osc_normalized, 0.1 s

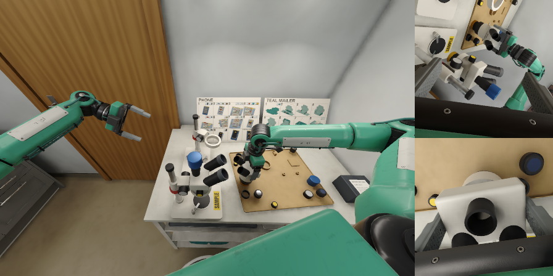R 445 -334 130, 0 -1 -100, -98 18 -1, 98. L 646 95 327, -29 -81 -50, 9 -55 83, 110. Base. Camera 135 -26 683, 70 -22 -68, -30 -95 0

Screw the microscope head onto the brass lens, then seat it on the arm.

[0.001, -0.001, 0.025, 0.000, 0.000, 0.000, -0.54, 0.000, -0.002, 0.000, 0.000, 0.000, 0.000, -1.00, 0.000, 0.000, 0.000]
